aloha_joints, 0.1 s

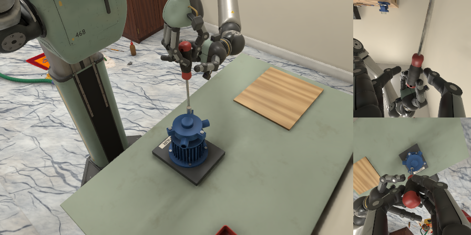R joints 150 -2 -127 92 -50 56 -61, 497 26 389, 5 -2 -100, -42 -91 0, 22, tips 0 -23 145, 23 9 147, 0 17 146, -23 12 150. L joints 88 60 -119 113 34 41 -6, 485 51 343, 1 -98 21, 100 1 0, 48, tips 0 34 145, 23 -101 131, 0 -32 147, -23 -103 129. Torso joints 746. Base. Camera 869 -401 761, -48 49 -73, 75 66 -5
[1.544, 1.053, -2.071, 1.973, 0.586, 0.711, -0.103, 0.38, 0.000, 0.034, 0.145, 0.023, -0.101, 0.131, 0.000, -0.032, 0.147, -0.023, -0.103, 0.129, 2.626, -0.031, -2.220, 1.603, -0.868, 0.979, -1.060, 0.17, 0.000, -0.023, 0.145, 0.023, 0.009, 0.147, 0.000, 0.017, 0.146, -0.023, 0.012, 0.150, 0.746, 0.000, 0.000, 0.000]

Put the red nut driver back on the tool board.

[1.542, 1.034, -2.062, 1.983, 0.575, 0.679, -0.110, 0.38, 0.000, 0.034, 0.145, 0.023, -0.103, 0.129, 0.000, -0.032, 0.147, -0.023, -0.103, 0.129, 2.626, -0.030, -2.219, 1.604, -0.868, 0.979, -1.060, 0.06, 0.000, 0.010, 0.128, 0.023, 0.009, 0.147, 0.000, -0.026, 0.117, -0.023, -0.002, 0.145, 0.746, 0.000, 0.000, 0.000]
